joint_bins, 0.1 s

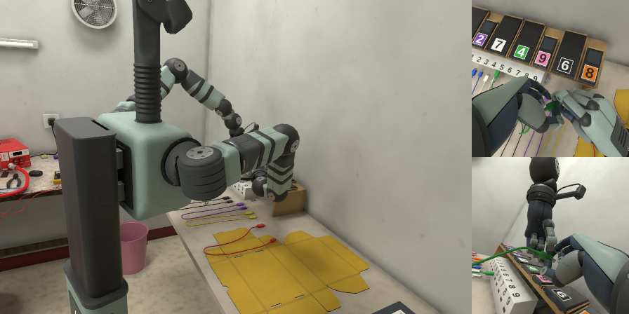R joints 102 -2 13 89 -71 41 -54, 550 94 184, 35 78 -52, 59 24 77, 0, tips 14 32 90, 15 48 91, 6 38 53, -9 36 47. L joints 132 16 27 96 17 -26 45, 542 92 188, -21 -67 -71, -63 -46 62, 11, tips 14 -22 91, 14 -55 92, 6 -36 59, -9 -35 51. Torso joints 748. Base. Camera -311 -718 647, 65 68 -33, 74 -67 8

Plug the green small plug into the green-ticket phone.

128 128 128 128 128 128 128 0 128 128 128 128 128 128 128 128 128 128 128 128 128 127 126 126 126 123 120 26 128 128 128 128 128 128 128 128 129 128 128 128 128 128 128 128
